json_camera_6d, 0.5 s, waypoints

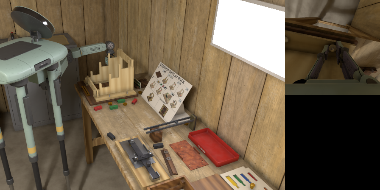R -256 -177 2371, 4 92 38, 80 -26 54, 21. Base. Camera 1051, 4 -88 -48
{"arm": {"position": [-0.256, -0.177, 2.371], "rotation": [-0.598, -0.281, 0.751, 0.800, -0.261, 0.540], "gripper": 0.021}, "base": [0.000, 0.000, 0.000]}

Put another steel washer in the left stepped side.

{"arm": {"position": [-0.256, -0.177, 2.371], "rotation": [-0.598, -0.282, 0.750, 0.800, -0.262, 0.539], "gripper": 0.032}, "base": [0.000, 0.000, 0.000]}
